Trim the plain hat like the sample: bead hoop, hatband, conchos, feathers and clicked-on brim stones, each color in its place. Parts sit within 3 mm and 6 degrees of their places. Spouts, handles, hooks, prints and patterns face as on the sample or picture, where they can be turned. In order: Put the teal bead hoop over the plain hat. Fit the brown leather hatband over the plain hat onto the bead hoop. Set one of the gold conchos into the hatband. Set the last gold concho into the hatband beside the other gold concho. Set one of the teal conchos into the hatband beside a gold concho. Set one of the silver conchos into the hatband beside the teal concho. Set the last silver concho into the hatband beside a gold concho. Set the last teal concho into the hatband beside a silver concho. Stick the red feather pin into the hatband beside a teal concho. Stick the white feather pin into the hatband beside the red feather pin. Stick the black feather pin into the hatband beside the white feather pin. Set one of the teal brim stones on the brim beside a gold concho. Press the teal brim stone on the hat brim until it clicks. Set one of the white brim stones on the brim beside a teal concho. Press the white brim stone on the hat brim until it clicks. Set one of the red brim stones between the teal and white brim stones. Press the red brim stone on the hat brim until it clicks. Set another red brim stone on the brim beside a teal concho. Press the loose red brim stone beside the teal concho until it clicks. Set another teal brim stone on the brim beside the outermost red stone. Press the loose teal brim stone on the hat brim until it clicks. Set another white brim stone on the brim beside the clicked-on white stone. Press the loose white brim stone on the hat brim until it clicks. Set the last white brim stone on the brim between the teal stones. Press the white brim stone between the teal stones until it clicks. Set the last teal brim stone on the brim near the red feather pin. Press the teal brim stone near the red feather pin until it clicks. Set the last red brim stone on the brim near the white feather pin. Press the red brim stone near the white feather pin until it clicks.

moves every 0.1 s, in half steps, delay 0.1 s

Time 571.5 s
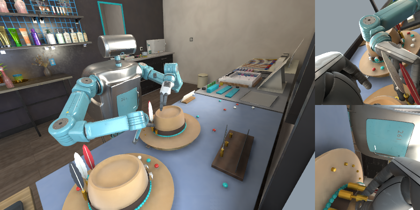C527 R487610410559565547442494581000t516537623i516558625m506545563e406582364 L501587415478596484507518598018t515477624i515430625m506457574e529587503

Rt500511497i502488496
hold
hold
hold
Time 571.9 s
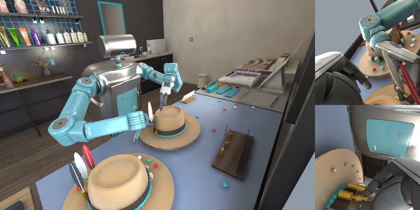C527 R487610410559565547442494581000t515537624i516558625m506545563e406582364 L501587415478596484507518598018t515477624i515430625m506457574e529587503

R500508500
R502514501
R502516501
R502512501e503498500
